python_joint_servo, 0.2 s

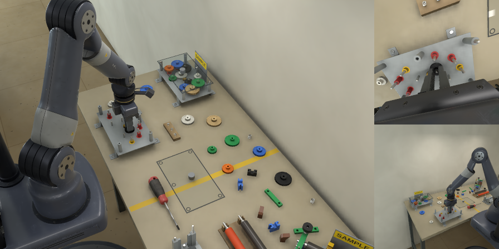R joints -40 39 105 0 36 40, 348 243 877, -1 -1 -100, 1 -100 1, 13. Torso joints 533. Base. Camera 78 -800 1907, 31 65 -70, 90 -43 -1
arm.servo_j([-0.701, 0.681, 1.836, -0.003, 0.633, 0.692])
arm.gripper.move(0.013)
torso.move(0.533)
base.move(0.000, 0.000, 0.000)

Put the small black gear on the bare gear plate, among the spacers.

arm.servo_j([-0.701, 0.680, 1.835, -0.002, 0.632, 0.691])
arm.gripper.move(0.023)
